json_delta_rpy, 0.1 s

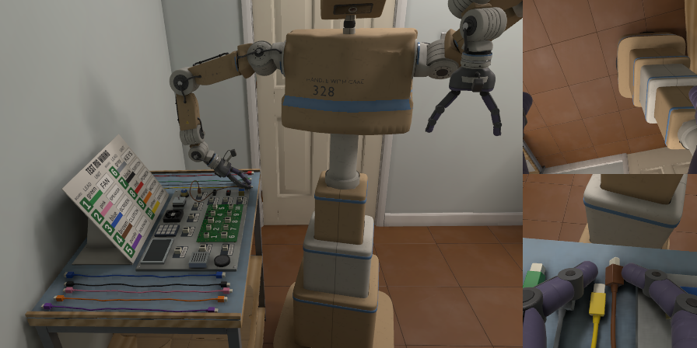R 16 -369 20, -20 74 -64, 97 26 0, 19, tips 0 -18 146, 0 18 146. L 360 303 416, 0 0 -100, 0 -100 0, 126, tips 0 75 146, 0 -74 147. Base. Camera 1364 98 772, -86 -26 -45, -27 96 -5

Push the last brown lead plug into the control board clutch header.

{"right": {"grip": 0.16}}
